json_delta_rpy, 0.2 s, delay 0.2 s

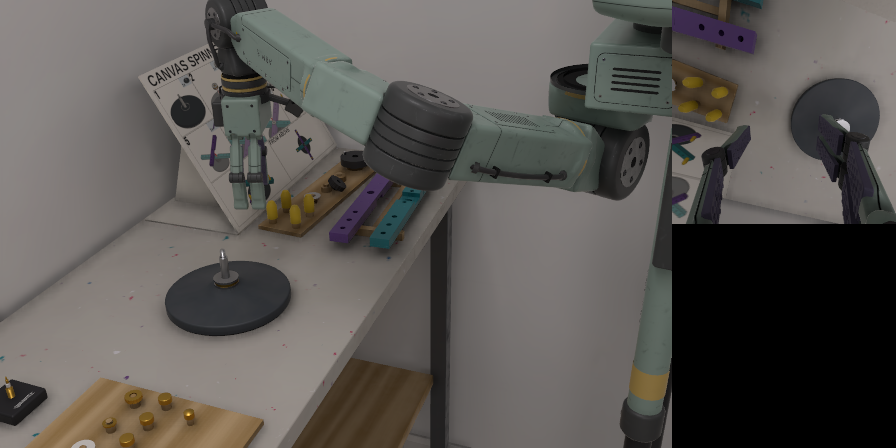R 673 175 133, 0 1 -100, -39 92 0, 76. Camera 37 1022 595, 45 -77 -45, -87 -49 -5

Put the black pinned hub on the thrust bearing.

{"arm": {"position": {"x": 4.9, "y": -46.4, "z": -6.6}, "rotation": {"roll": -0.1, "pitch": -0.3, "yaw": 2.8}}}
